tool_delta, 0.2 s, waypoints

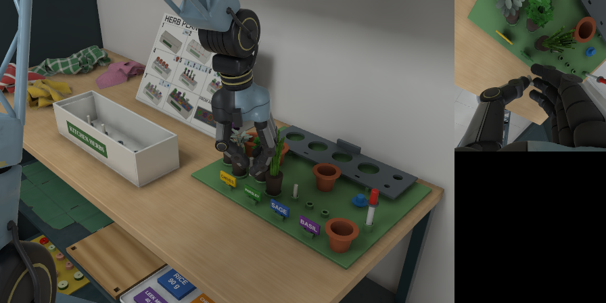R 46 509 820, 16 98 8, 98 -14 -14, 5, tips 0 -14 176, 30 9 177, 0 14 179, -30 9 177. Base. Camera 662, 0 51 86, 100 0 0

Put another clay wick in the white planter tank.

R557365465498495525495t500504498i500500500m500495498r500500500 B500500500
